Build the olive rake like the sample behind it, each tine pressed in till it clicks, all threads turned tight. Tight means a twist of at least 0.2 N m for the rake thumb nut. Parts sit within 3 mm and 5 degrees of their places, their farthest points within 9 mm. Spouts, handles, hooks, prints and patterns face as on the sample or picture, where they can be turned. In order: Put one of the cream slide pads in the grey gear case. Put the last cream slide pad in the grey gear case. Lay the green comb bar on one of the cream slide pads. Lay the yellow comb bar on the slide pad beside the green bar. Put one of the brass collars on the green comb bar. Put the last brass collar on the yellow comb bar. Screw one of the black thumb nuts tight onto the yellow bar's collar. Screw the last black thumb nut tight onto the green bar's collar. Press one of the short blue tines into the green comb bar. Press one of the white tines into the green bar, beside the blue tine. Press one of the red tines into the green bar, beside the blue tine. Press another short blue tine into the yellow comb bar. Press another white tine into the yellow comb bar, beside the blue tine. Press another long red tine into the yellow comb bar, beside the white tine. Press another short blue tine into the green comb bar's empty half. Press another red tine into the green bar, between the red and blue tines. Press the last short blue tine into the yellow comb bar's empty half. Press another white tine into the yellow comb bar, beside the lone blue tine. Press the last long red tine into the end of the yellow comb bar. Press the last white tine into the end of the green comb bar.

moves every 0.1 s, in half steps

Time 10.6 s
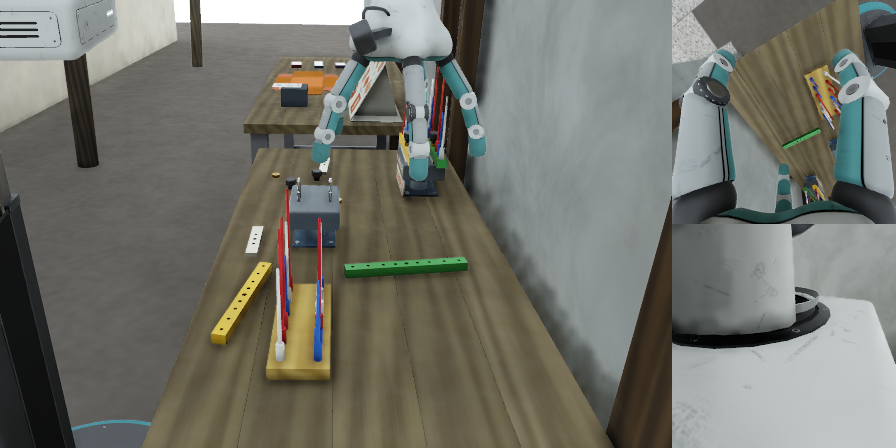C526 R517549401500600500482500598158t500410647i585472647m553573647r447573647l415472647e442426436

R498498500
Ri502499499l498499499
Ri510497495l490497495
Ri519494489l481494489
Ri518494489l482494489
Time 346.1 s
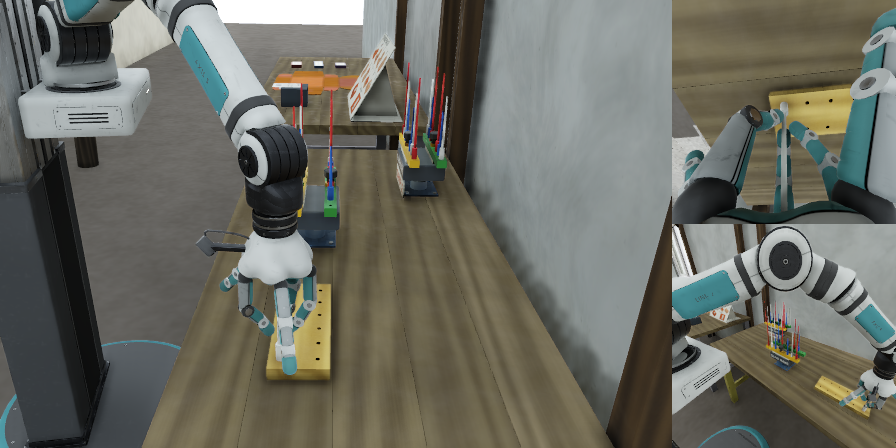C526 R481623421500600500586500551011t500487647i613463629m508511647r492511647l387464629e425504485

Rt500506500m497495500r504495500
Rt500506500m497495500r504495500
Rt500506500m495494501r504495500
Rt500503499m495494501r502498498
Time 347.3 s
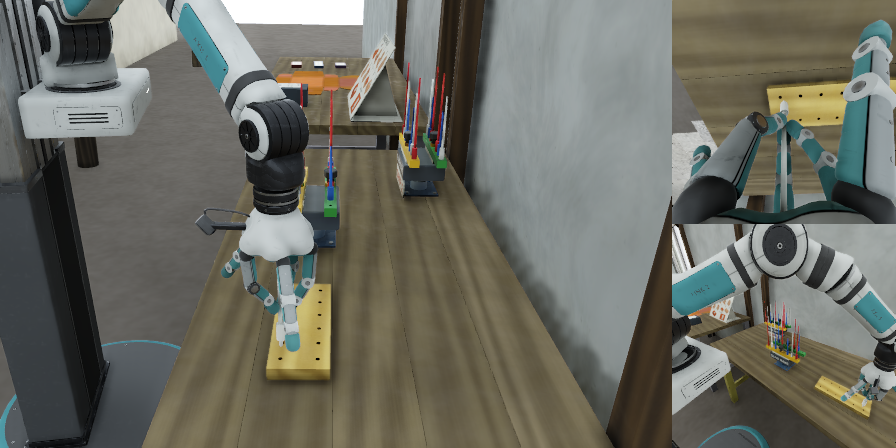C526 R481616423500600500584500554002t500492647i607465635m506508647r494508647l394466635e423499487

R513448573500474500500
R517450591500470500500
R518454597500466500500
R518456597502466500500
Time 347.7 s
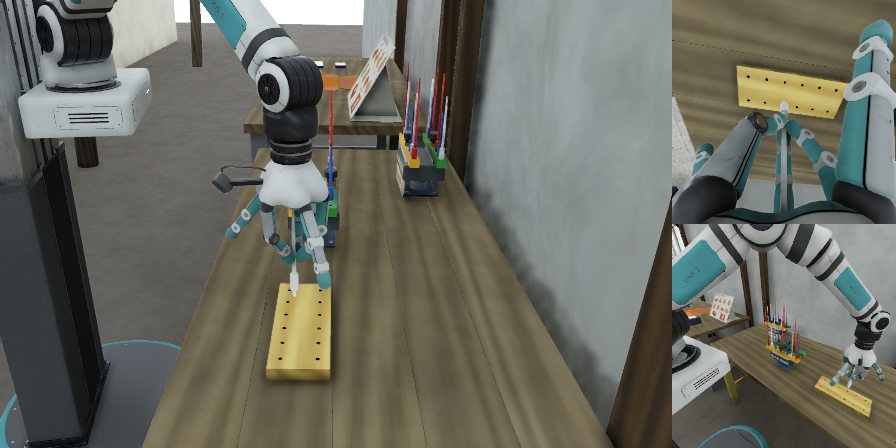C526 R486604443500600499568500574002t500492647i607465635m506508647r494508647l398467637e423485498

R518458599502468502500
R518458601500468500500
R516458601500466500500
R516460601502466500500
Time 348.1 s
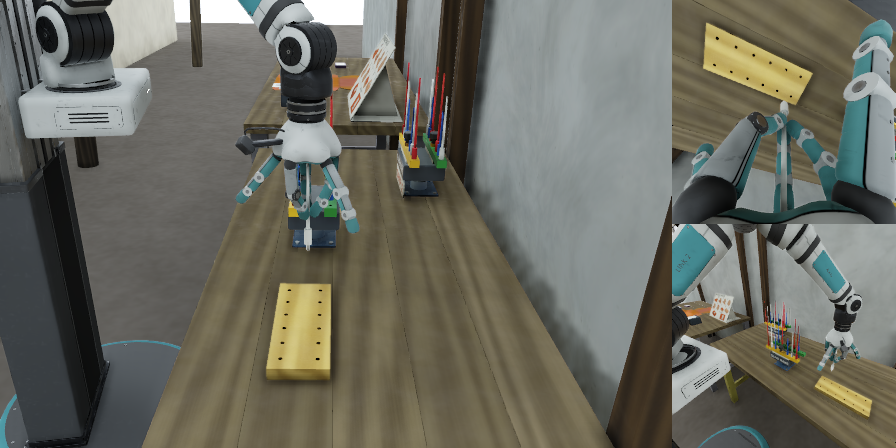C526 R490595465500600499547501588002t500492647i607465635m506508647r494508647l398467637e421475511

R518462601502466500500
R518464601500468500500
R518466601500468500500
R518468601502466500500
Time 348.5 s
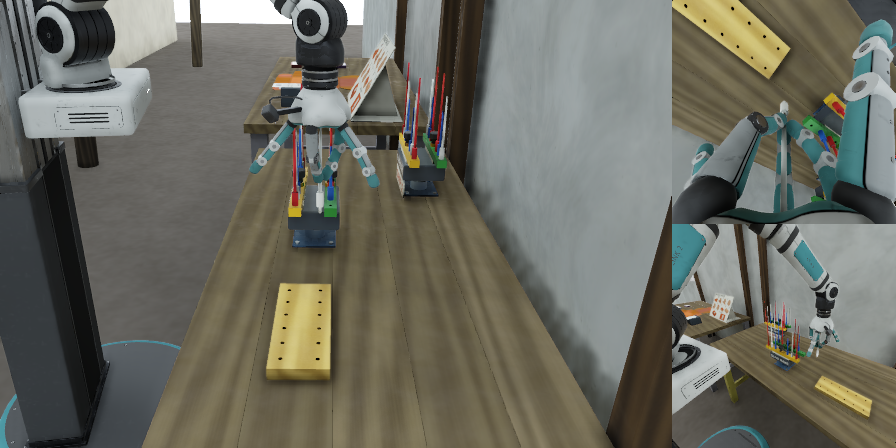C526 R494588488500600499523501597002t500492647i607465635m506508647r494508647l398467637e418468522

R518474601502468502500
R518484597502470500500
R514502577502474500500
R507518552502480500500
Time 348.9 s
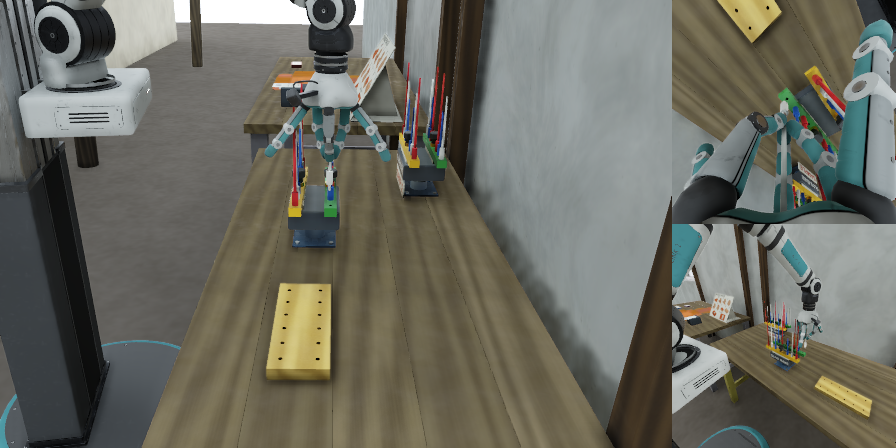C526 R498587507500600500502500600002t500492647i607465635m506508647r494508647l398467637e418465531

R502534524500490500500
R501538506m498497498r502496498l501500501
R498524498
hold
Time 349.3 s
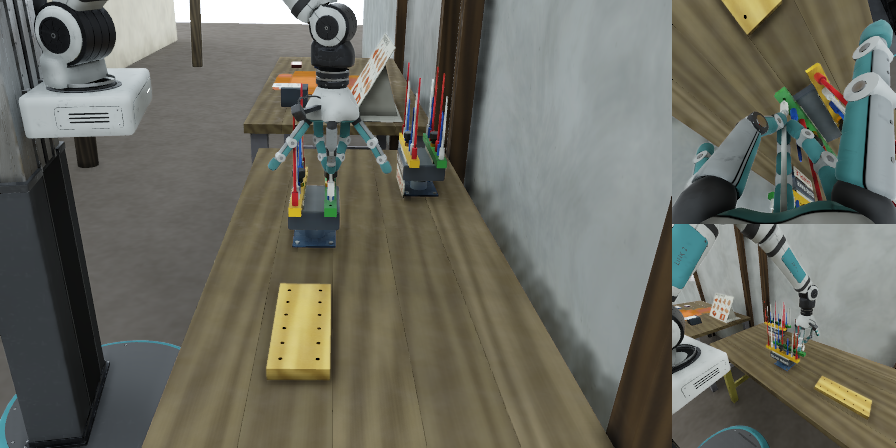C526 R498593508500600500499500600002t500492647i607465635m506508647r494508647l398467638e421468531

hold
R498498500
hold
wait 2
R500498498
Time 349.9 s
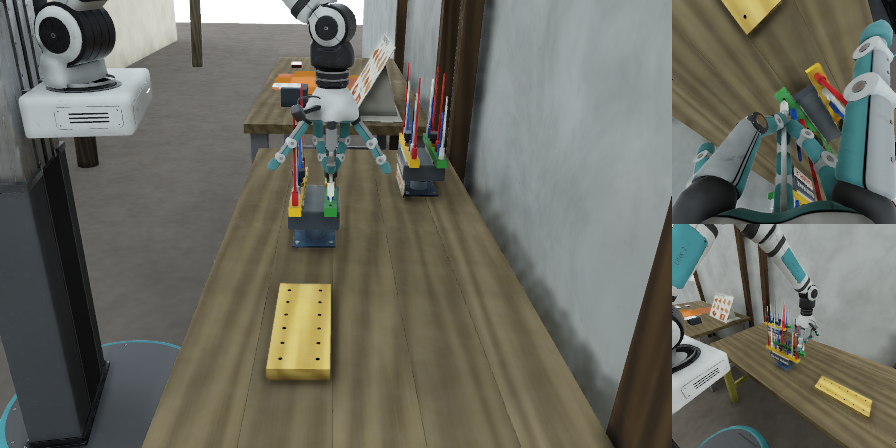C526 R498593508500600500499500600002t500492647i607465635m506508647r494508647l398467638e421468531

hold
hold
hold
R496502500
R496506500
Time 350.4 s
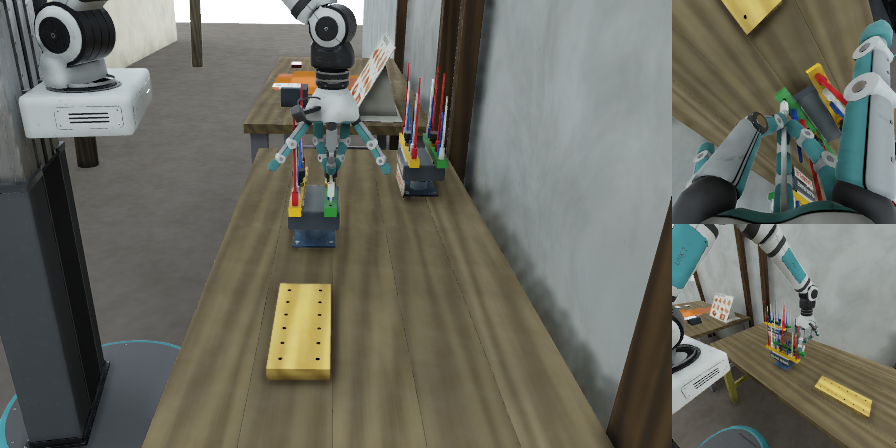C526 R498593508500600500499500600002t500492647i607465635m506508647r494508647l398467638e421468531

R498508500
R498510500
R498512500
R498512500
